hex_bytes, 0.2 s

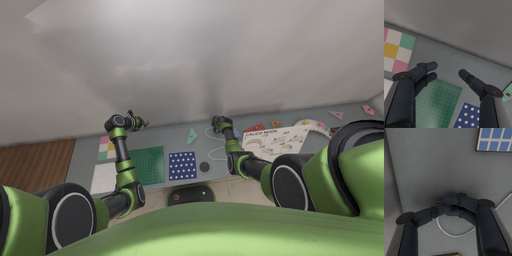R 187 991 515, 0 100 1, 34 1 -94, 0, tips 0 -3 126, 12 0 128, -12 1 128. L -336 795 431, -13 94 32, 92 0 39, 40, tips 0 29 146, 12 -28 147, -12 -28 147. Base. Head -8 62. Camera 987, 0 88 47, 100 0 0

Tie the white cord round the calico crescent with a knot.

8037FF794800800800FF2800800800800800800800800800800800800800800800AE9800800800800800800800800800800800800800800
